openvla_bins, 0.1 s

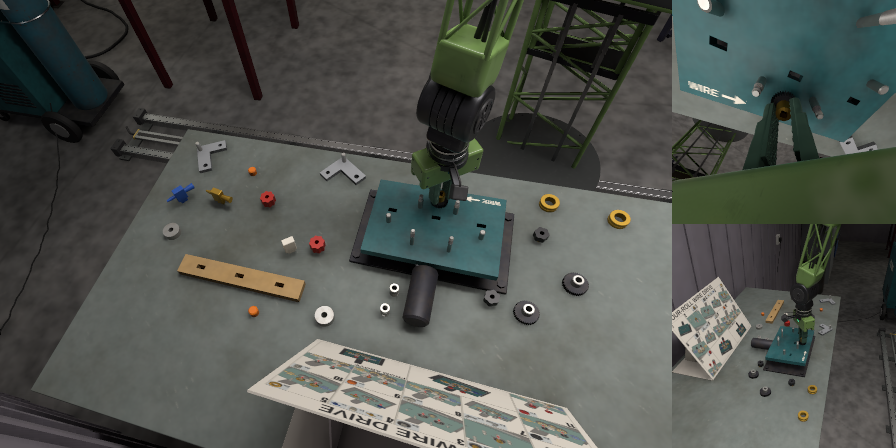R 201 -49 874, 10 53 84, -93 35 -11, 17. Base. Camera 1648, -10 -53 -84

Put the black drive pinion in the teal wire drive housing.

128 128 129 128 128 128 16 128 128 128
